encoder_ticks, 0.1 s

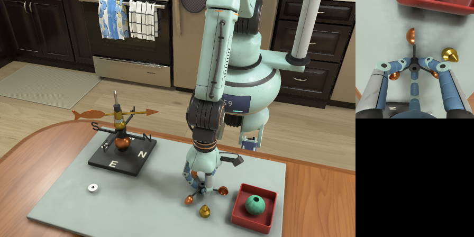R joints 0 41 105 0 25 26, 469 5 38, 1 0 -100, 90 -43 1, 21, tips 0 -19 146, 15 9 147, -17 9 146. Torso joints 275. Base. Camera 1069 143 720, -76 -27 -59, -33 94 -1
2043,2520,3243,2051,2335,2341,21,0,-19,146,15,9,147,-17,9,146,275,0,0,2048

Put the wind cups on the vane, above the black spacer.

2043,2519,3243,2051,2335,2341,4,0,-13,145,10,6,144,-9,5,144,275,0,0,2048
